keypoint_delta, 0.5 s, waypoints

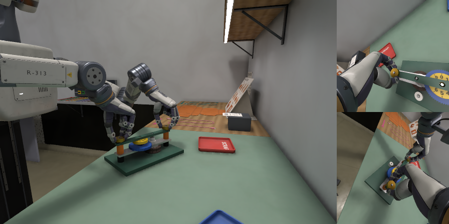R -159 199 574, 0 100 0, 55 0 84, 24, tips 15 27 124, 24 65 126, 6 66 125, -10 43 56, -22 42 51. L -11 199 708, 0 100 -1, -99 0 15, 23, tips 15 -27 124, 24 -65 125, 6 -65 125, -10 -43 56, -22 -42 51. Base. Camera 1121, 0 20 98, 100 0 0

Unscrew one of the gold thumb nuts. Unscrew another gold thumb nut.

R500500499529500508473500491t500514496i499493498m500494497r499500500l501500501 L500500497520500480483500523t503486497i498508498m500505499r500500500l501501500 B500500500
